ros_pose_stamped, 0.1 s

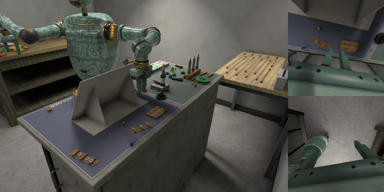R 321 -477 224, 0 0 -100, 0 -100 0, 110. L 423 599 169, -1 0 -100, -96 28 1, 22. Base. Camera 1187 952 578, -81 -36 -46, -41 91 0
right_pose: {position: {x: 0.3207, y: -0.4769, z: 0.2238}, orientation: {x: 1.000, y: 0.000, z: 0.000, w: 0.000}}
right_gripper: {position: 0.1100}
left_pose: {position: {x: 0.4225, y: 0.5993, z: 0.1686}, orientation: {x: 0.598, y: -0.802, z: -0.002, w: 0.005}}
left_gripper: {position: 0.0222}
base: {forward: 0.0000, left: 0.0000, turn_left: 0.000}

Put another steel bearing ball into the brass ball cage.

right_pose: {position: {x: 0.3204, y: -0.4768, z: 0.2239}, orientation: {x: 1.000, y: 0.000, z: 0.000, w: 0.000}}
left_pose: {position: {x: 0.3944, y: 0.6218, z: 0.1250}, orientation: {x: 0.629, y: -0.777, z: -0.001, w: 0.001}}
base: {forward: 0.0002, left: 0.0000, turn_left: 0.000}
